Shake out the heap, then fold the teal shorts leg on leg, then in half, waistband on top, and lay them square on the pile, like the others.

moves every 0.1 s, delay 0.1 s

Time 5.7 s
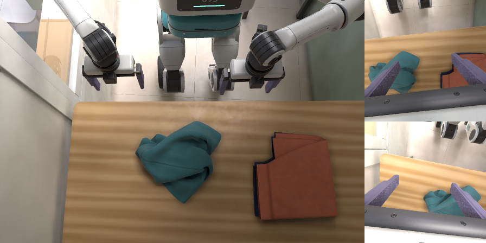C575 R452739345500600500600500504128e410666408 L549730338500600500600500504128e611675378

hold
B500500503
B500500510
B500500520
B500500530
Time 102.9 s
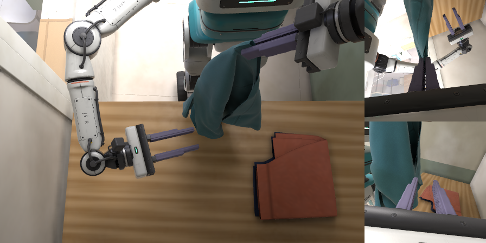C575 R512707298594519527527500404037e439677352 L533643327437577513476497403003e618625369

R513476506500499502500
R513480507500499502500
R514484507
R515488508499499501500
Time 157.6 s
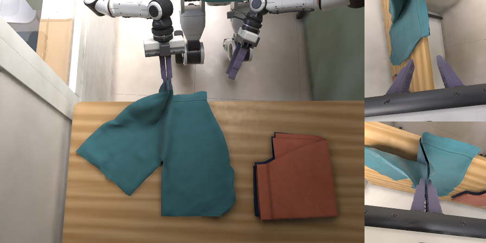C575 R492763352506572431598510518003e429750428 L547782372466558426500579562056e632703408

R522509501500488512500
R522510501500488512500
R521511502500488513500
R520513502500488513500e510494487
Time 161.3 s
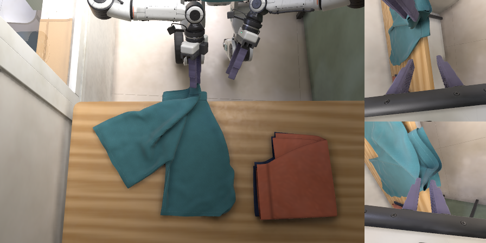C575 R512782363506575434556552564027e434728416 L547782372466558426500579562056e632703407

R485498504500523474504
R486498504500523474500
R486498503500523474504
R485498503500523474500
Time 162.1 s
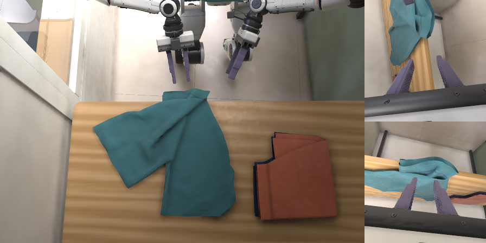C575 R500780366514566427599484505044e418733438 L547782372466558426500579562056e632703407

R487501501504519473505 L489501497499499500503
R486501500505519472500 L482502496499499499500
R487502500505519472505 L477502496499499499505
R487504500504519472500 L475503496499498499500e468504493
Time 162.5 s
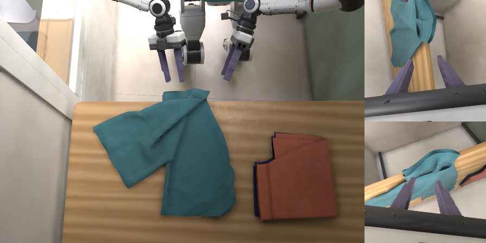C575 R494780366519564426584451479054e414731447 L541783370468557425500580561061e626705405

R487504501504519472505 L475503495498498499500
R487504501505518472500 L474502496498499499500
R488505500505518473504 L475502496499499499504
R488506499505519473500 L475503495499499499500
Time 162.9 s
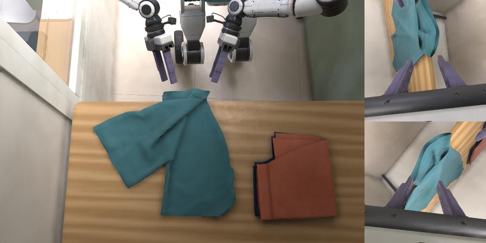C575 R488783366525560424542422453063e411727459 L528784368471556422499581559065e610708403

R488506499504518474500 L477503496499499499500
R493504500502511483500 L486501498
L495499499
R500500500
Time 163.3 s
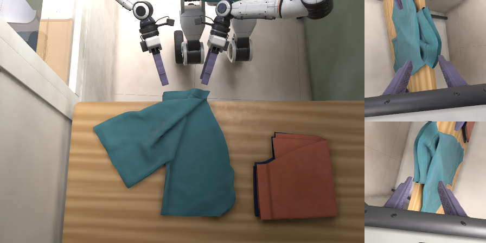C575 R485784366526556421513417445063e410725463 L522785367472555422500582558065e603710402

L500500500
hold
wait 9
R500500500500500500503
R498501500501503496500e500499501 L497501499
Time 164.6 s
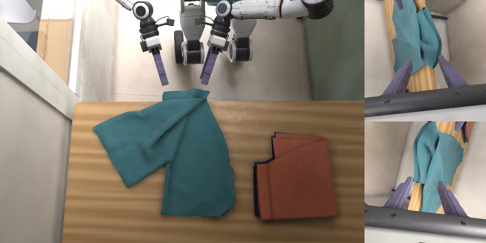C575 R485784366526556421513417445063e410725463 L522785367472555422500582558065e604710402

R495502500502506491500e500499504 L491501498499499499500
R495502500502506491500 L491501499
hold
hold
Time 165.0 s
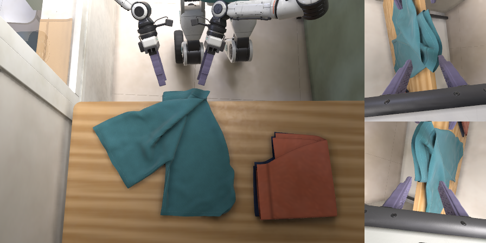C575 R483785366526555421501418443066e410724464 L519785367473555421500582557065e600711402

L500500500
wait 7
R500499500
hold
hold
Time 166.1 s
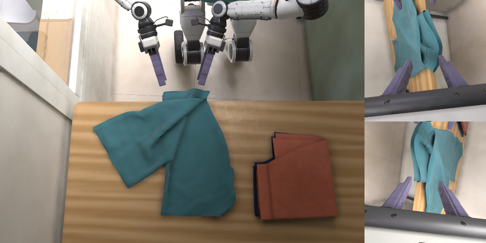C575 R484785366526555421501418443066e410724464 L519785367473555421500582557065e600711402

hold
Re500501500
Re500501500
R500500500e500501500
Re500500500
Re500500500
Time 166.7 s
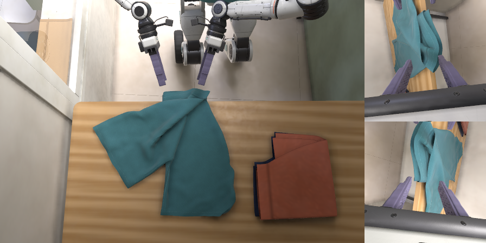C575 R484785366526555421501418443066e410724464 L519785367473555421500582557065e600711403

Re500500500
Re500500500
Re500500500
Re499500500
Re500500500
Re500500500
Re500500500
Re500500500
Re500500500
Re500500500
Re500500500
Re501500500
Re500500500
Re501500500
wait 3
R501500500
R505500500500499500500
R510500499500497500500
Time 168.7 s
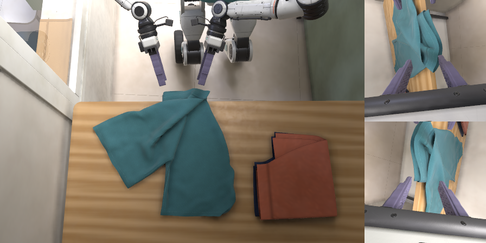C575 R484785366526555421501418443066e410725464 L519785367473555421500582557065e600711403

R515499499500495499500
R521499499500493499500
R527498499500492499500
R531497499499491499500e503515487
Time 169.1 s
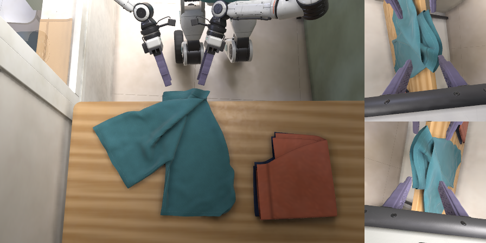C575 R492784365534555423505418443066e411728459 L519785367473555421500582557065e600711403

R534495500497489499500e504520488
R536494501496487499500e505520488
R536490501494486501500e506523489
R534488500490486503500e508528491
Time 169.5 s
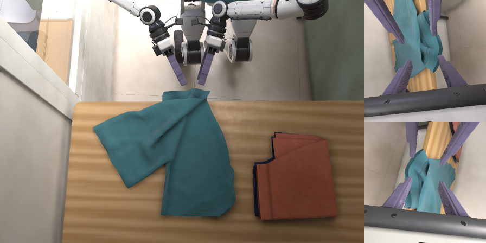C575 R507782365547551428514415449066e413737454 L519785367473555421500582557065e600711403

R530488500487486506500e509531494
R524486499485487508500e510532498
R516486498483489510500e510533504
R508487496481491512500e511533509
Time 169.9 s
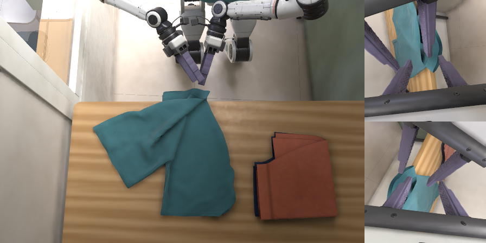C575 R519776365557542429531409471066e417751453 L519785367473555421500582557065e600711403

R501489495480493513500e512533514
R493491494481495514500e512532519
R484494492482498516500e514531523
R476497492483501517500e515529527
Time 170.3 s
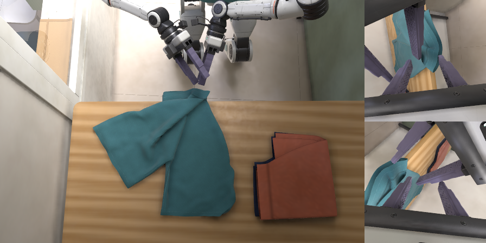C575 R518772363556533424551414500066e422765461 L519785367473555421500582557065e600711403

R467502493486504517500e516528532
R460508495491507515500e517526536
R455515498498510509500e518522537
R452523503507515496500e520519540
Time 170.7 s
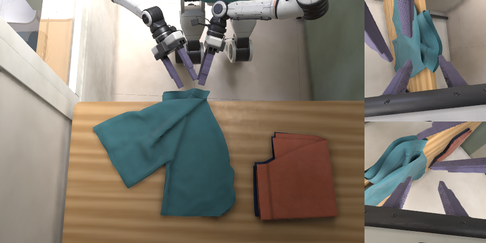C575 R505773360545531416568428511066e427773471 L519785367473555421500582557065e600711403

R456529508515519481500
R469527510519519472500e518512528
R482521509518517470500e513508517
R491515507514514473500e509505511
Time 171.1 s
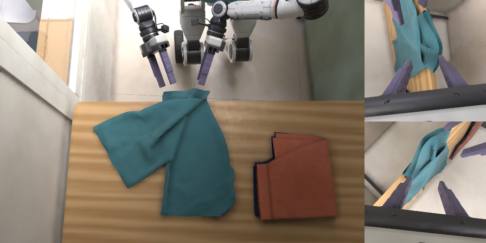C575 R486785364532540414545414477066e436779488 L519785367473555421500582557065e600711403

R495512506511511478500e507504508
R496509505510509482500e506503505
R497507504508508486500e504502504
R498505503506506489500
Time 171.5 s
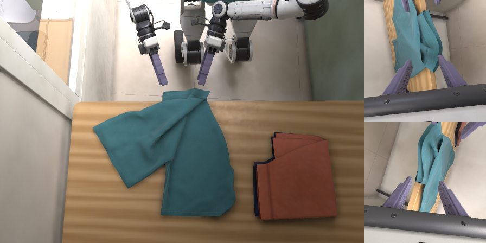C575 R484789366531544416511410457066e438780491 L519785367473555421500582557065e600711403

R499504502504503493500
R499502501502502496500
hold
hold
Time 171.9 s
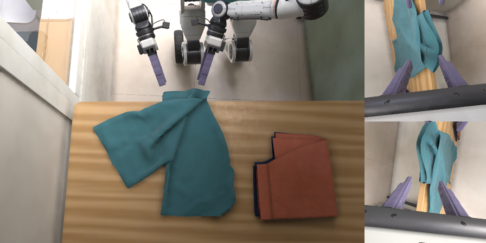C575 R483791367531545416500412453066e439781492 L519785367473555421500582557065e600711403

hold
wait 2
R500499499
hold
hold
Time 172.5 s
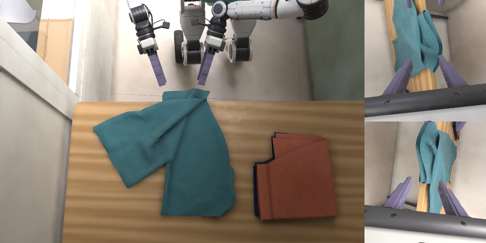C575 R483790367531545416500412453066e439781492 L519785367473555421500582557065e600711403

R501502498500500500495 L502505499498500500500
R503503494500500500488 L503511498495500500503
R504505490 L504517497492500500500
R504507487 L503519496490500500500
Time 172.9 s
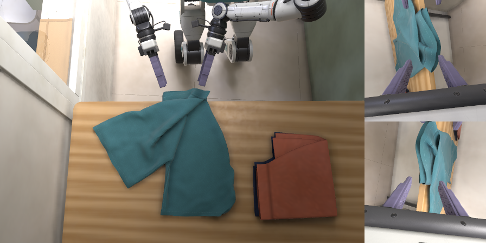C575 R484791365531545416500412453058e440782491 L520788366473551418500585553065e600713402

R505507486 L502517496491500500500
R505507486 L500514493493500500500e488511501
R505507487 L497512487496500500500e491506501
R505507487 L495510481e493504501
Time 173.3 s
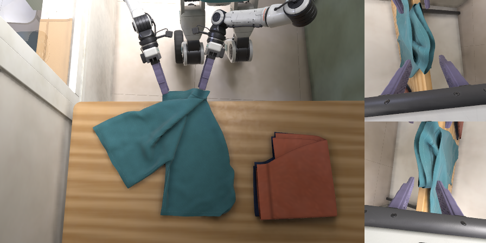C575 R486795359531545416500412453054e442785485 L520795363473540413500591542068e595721402

R504506489 L495507482e495501501
R503504493 L495503486
R502502497 L497501493
hold
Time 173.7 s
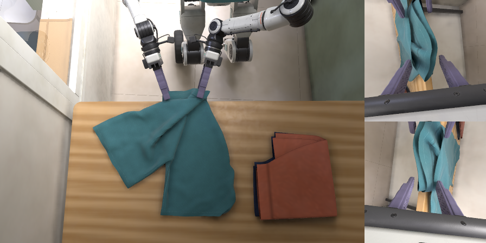C575 R488797355531545416500412453054e444788480 L518798356473540412500591542068e592722403

hold
L500500500
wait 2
R500498499500500500491 L500497498500500500486
R500496498500500500481 L500494497500500500471
R500495498 L500493497
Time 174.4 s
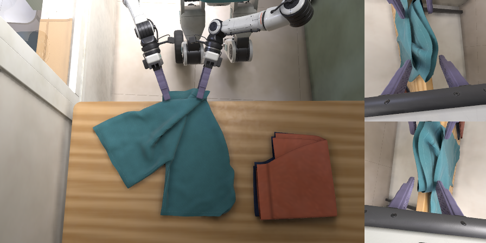C575 R488796355531545416500412453054e444788479 L518797355473540412500591542068e592721403

R500496499500500500472 L500493498500500500461
R499496500 L501495499
R499497501500500500487 L501497501500500500467
L501499502
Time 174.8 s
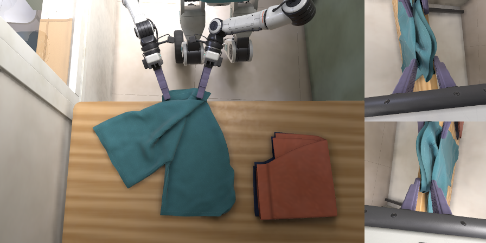C575 R488795354531545416500412453026e443787478 L518795355473540413500591542030e593719403

R500501501500500500492 L500500501500500500491
R500502500 L500502500
R501502499 L500502499500500500495
R501502498 L500502498500500500495
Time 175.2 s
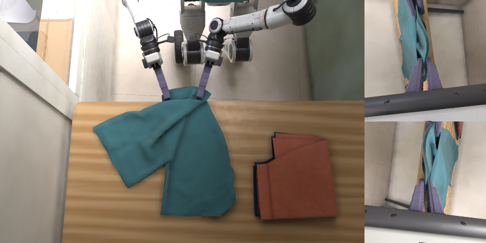C575 R488795354531545416500412453008e443787479 L518795355473540413500591542006e593720403

R501502498
L499501499
hold
hold
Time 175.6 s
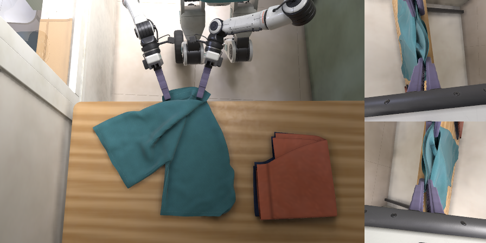C575 R488795354531545416500412453008e443788478 L518795355473540413500591542006e593720403

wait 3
R499501499
hold
R500501500
R500501500
hold
R500500499 L500499500
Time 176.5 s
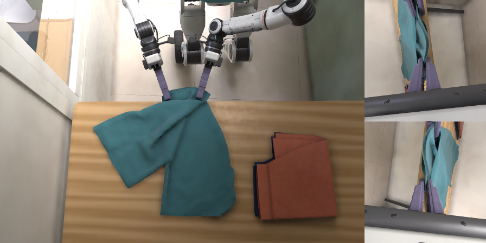C575 R488796354531545416500412453008e443788478 L518795355473540413500591542006e593720403

R500495499 L500494499501500500500
R500488499501500501500 L501488498502499500500
R500480498502500501500 L502481498503499500500
R500474497503500500500 L501474497503499499500
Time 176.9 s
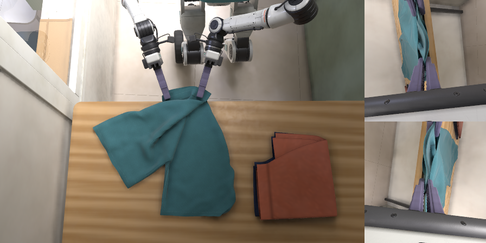C575 R488791353531546417500413451008e442787475 L518790354474543414499590544006e595716403

R499472497503501500500 L501472497503499499500
R499472497503501501500 L502473497503498499500
R500477498 L502478498503498500500
R500483499502500500500 L501484499502499500500e503485503
